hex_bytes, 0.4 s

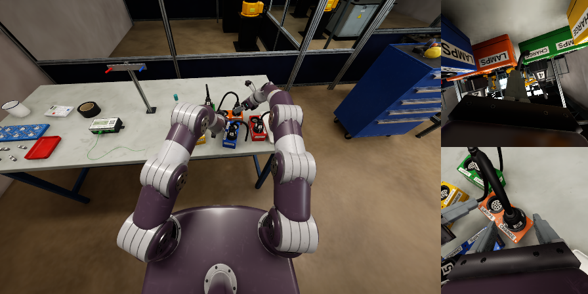R 116 580 699, -49 77 41, 64 1 76, 76. L -11 604 669, 2 46 89, -89 -40 23, 0. Camera 694, 0 82 58, 100 0 0

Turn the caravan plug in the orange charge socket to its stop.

8197FC90E80080080030E8DC7A18C4800800800FFF
